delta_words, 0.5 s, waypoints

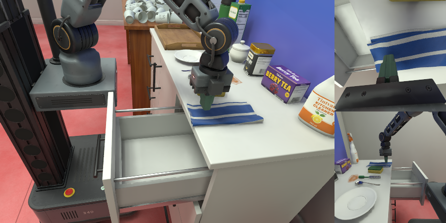R 130 318 471, 0 100 0, 98 -1 19, 0. Camera 1158, 4 60 80, 100 -7 0

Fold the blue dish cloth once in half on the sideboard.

R down 27 tipaway 0
